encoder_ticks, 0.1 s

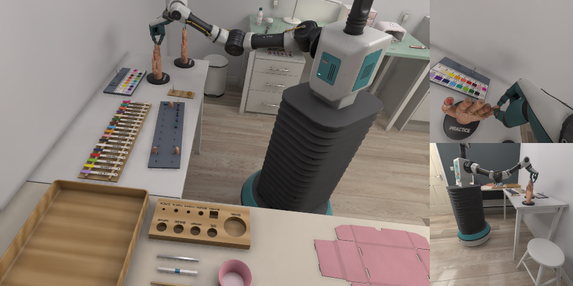R joints 55 55 63 23 -82 22, 496 -721 971, 2 -3 -100, 64 -77 4, 1, tips 16 36 124, 16 58 126, 6 45 63, -10 43 56, -22 42 50. Torso joints 247. Base. Camera 1004 558 1516, -44 -60 -66, -85 53 8
2669,2675,2761,2310,1114,2295,1,16,36,124,16,58,126,6,45,63,-10,43,56,-22,42,50,247,0,0,2048

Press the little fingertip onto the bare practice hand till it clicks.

2669,2674,2760,2310,1114,2295,8,15,30,124,15,64,125,6,43,66,-10,41,59,-22,40,54,247,0,0,2048
